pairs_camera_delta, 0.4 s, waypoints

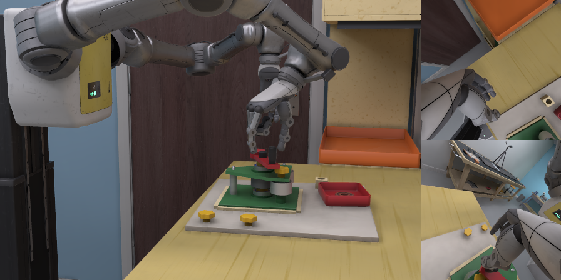R 128 13 1290, -1 98 17, -92 6 -40, 35, tips 13 15 134, 17 87 136, 7 47 80, -11 43 71. L 182 -79 1692, -13 82 -56, -13 -57 -81, 30, tips 15 -27 135, 26 -74 136, 7 -74 135, -11 -43 71. Base. Camera 411, 0 -98 -18

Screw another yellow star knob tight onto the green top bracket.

R: position x=-41 y=+63 z=-55 rotation rx=-0.1 ry=+3.0 rz=+1.0 grip=-1 thumb thumb_x=+1 thumb_y=+0 thumb_z=+0 index index_x=+0 index_y=+0 index_z=+0 middle middle_x=+0 middle_y=+0 middle_z=+0 ring ring_x=+0 ring_y=+0 ring_z=-1 | L: position x=+0 y=+0 z=+0 thumb thumb_x=+0 thumb_y=+0 thumb_z=+0 index index_x=+0 index_y=+0 index_z=+0 middle middle_x=+0 middle_y=+0 middle_z=+0 ring ring_x=+0 ring_y=-1 ring_z=-1 | base forward=+0 left=+0 turn_left=+0.0
